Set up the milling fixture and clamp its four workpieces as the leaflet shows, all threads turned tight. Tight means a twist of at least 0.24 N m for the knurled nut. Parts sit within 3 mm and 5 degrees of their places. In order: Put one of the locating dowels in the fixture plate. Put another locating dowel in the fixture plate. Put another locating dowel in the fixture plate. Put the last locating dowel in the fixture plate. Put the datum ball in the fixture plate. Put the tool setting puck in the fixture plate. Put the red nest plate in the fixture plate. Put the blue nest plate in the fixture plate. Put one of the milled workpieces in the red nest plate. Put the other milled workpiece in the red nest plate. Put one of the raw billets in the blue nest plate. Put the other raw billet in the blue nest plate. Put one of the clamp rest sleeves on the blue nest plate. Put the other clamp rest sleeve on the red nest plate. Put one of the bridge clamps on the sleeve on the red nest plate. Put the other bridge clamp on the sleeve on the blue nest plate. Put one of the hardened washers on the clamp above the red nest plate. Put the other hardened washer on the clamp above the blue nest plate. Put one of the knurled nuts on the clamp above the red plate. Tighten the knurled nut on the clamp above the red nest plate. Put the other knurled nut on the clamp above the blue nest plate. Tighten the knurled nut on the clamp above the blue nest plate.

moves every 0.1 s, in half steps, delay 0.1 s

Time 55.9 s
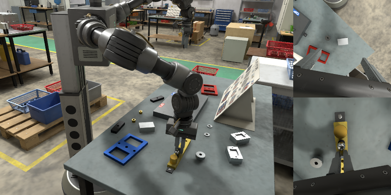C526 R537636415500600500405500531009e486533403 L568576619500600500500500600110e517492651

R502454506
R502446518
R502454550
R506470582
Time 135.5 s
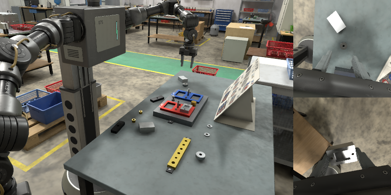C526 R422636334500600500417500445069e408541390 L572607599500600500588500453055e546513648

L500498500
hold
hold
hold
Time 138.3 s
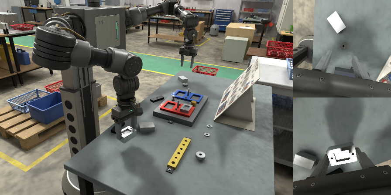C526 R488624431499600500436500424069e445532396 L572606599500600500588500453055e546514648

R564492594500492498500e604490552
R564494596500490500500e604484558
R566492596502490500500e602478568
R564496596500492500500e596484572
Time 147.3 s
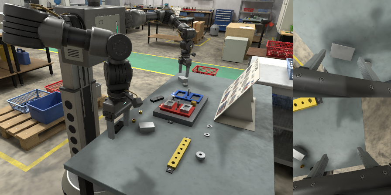C526 R480606405500600500454500411080e424519392 L573630622500600500535500406088e539531663

L502536500500502500500
L500532502
L500520500
L500510500
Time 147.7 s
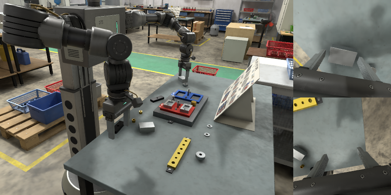C526 R480606405500600500454500411080e424519392 L573637622500600500534500406088e540535662

hold
hold
L498500500500500500460
L500500500500500500460
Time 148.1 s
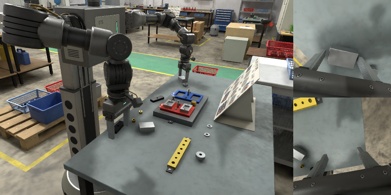C526 R480606405500600500454500411080e424519392 L573638622500600500534500406088e540536662

L500498500500500500460
L500498500500500500460
L500498500500500500490
L500498500500500500490
L500498500500500500490
hold
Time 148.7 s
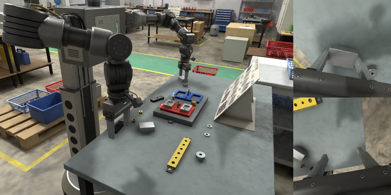C526 R480606405500600500454500411080e424519392 L573638622500600500534500406069e540536662

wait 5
L498498500
hold
hold
hold
L500486500
L500472496
L498452486500504500500
L492438470500508500500
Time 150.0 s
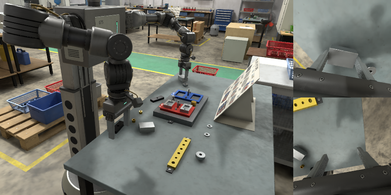C526 R480606405500600500454500411080e424519392 L573633621500600500533500406069e539534663

L486446440500518500500
L482466414500526500500
L480484398500530502500e546484434
L481490392500530502500e548488426
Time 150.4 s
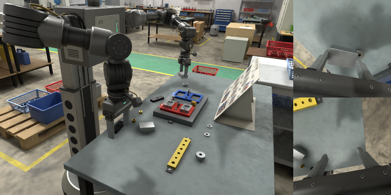C526 R480606405500600500454500411080e424519392 L569625606500600500518500402069e545530655

L479490392500532500500e546488420
L476492394500532500500e544488412
L478490394500532500500
L478492394500532500500
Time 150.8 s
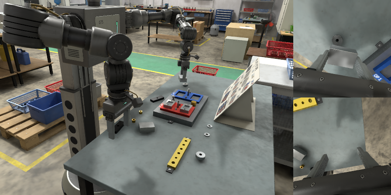C526 R480606405500600500454500411080e424519392 L566624587500600500499500400069e552528642

L478492396500532500500
L478492394498532500500
L478492394498530500500
L478492398500530500500e514492400
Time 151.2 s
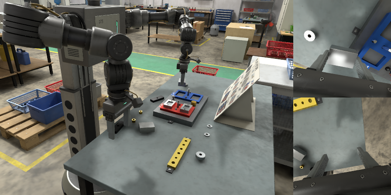C526 R480606405500600500454500411080e424518392 L561622563500600500474500403069e560528617

L480492408500528500500e508490408
L482494420500524500500e504492422
L486500434498518500500e500500436
L488508450500516500500
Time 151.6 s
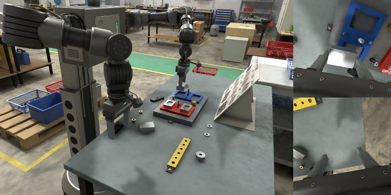C526 R480606404500600500454500411080e424518392 L557622545500600500458500409069e561526600

L492514472500510500500
L498512486
L500508496
hold
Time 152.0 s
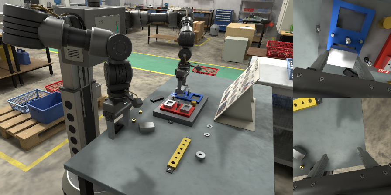C526 R480606405500600500454500411080e424519392 L556624541500600500454500411069e560528596

hold
hold
L498502498
L498504498
L498506498
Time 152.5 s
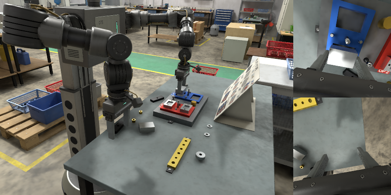C526 R480606405500600500454500411080e424519392 L556625541500600500454500411069e561529595

L500504500
L500506500
L500508500
L498510500
